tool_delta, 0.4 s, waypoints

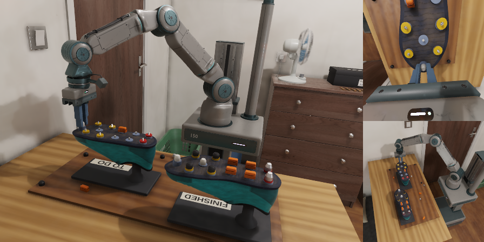R -309 328 798, -1 100 0, -28 0 -96, 14. Base. Camera 1334, 2 36 93, 100 -6 0

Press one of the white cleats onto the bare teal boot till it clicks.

R501500505501501500486 B500500500
